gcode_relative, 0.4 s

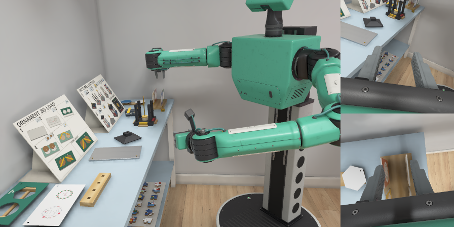R 78 -933 206, -30 -38 -87, -78 62 -1, 40. L 609 61 231, -30 -93 -20, -95 31 1, 47. Base. Camera 1156 821 637, -52 -79 -33, -83 56 -5

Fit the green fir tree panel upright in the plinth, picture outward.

T1 G91 G1 X-7.6 Y3.5 Z-47.9 A-0.1 B0.0 C-1.9 S40.0
